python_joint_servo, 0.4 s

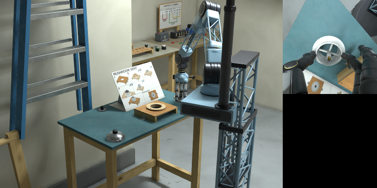R joints 66 47 20 107 -30 31 -137, 465 -490 941, 0 0 -100, -37 93 1, 77, tips 0 -54 176, 30 96 176, 0 46 178, -30 96 176. Torso joints 648. Camera -635 2193 1989, 44 -83 -34, -88 -47 0
arm.servo_j([1.156, 0.829, 0.357, 1.870, -0.522, 0.540, -2.395])
arm.gripper.move(0.077)
arm.move_thumb(0.000, -0.054, 0.176)
arm.move_index(0.030, 0.096, 0.176)
arm.move_middle(0.000, 0.046, 0.178)
arm.move_ring(-0.030, 0.096, 0.176)
torso.move(0.648)

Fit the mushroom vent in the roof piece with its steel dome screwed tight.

arm.servo_j([1.048, 0.724, 0.351, 1.981, -0.466, 0.520, -2.211])
arm.gripper.move(0.062)
arm.move_thumb(0.000, -0.026, 0.171)
arm.move_index(0.030, 0.095, 0.176)
arm.move_middle(0.000, 0.004, 0.166)
arm.move_ring(-0.030, 0.095, 0.176)
